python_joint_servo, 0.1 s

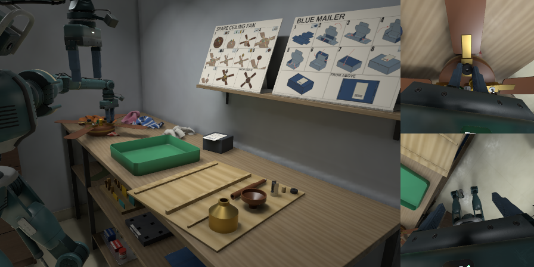R joints 150 20 -120 83 -36 96 -130, 405 -99 423, 0 0 -100, 0 -100 0, 110. L joints 85 110 -95 51 98 -84 99, 95 794 96, 0 0 -100, -36 -93 0, 24. Torso joints 355. Base. Camera 759 -845 477, -7 96 -26, 100 8 1
right.servo_j([2.624, 0.352, -2.097, 1.449, -0.621, 1.679, -2.264])
right.gripper.move(0.110)
left.servo_j([1.489, 1.926, -1.661, 0.892, 1.704, -1.460, 1.735])
left.gripper.move(0.024)
torso.move(0.355)
base.move(0.000, 0.000, 0.000)

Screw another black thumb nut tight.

left.servo_j([1.493, 1.933, -1.661, 0.906, 1.694, -1.456, 1.211])
left.gripper.move(0.000)
